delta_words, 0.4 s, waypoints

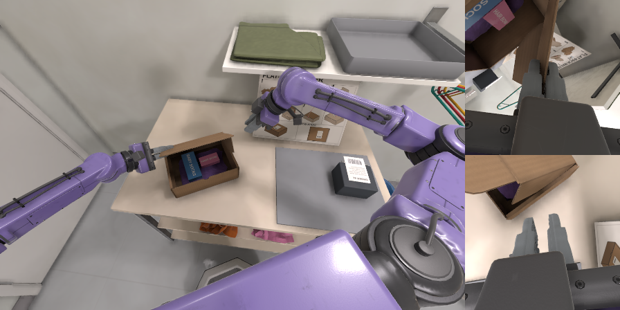R 58 441 443, -47 86 20, 10 -17 98, 16. L -229 524 406, 70 37 61, -19 -73 66, 8. Base. Head -20 54. Camera 1470, 0 81 59, 100 0 0

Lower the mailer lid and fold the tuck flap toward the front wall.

R left 50 up 26 near 12 tipnear 1 ccw 24 tipright 7 L left 1 down 1 away 1 tipright 1 close 8 B500500500 E499500
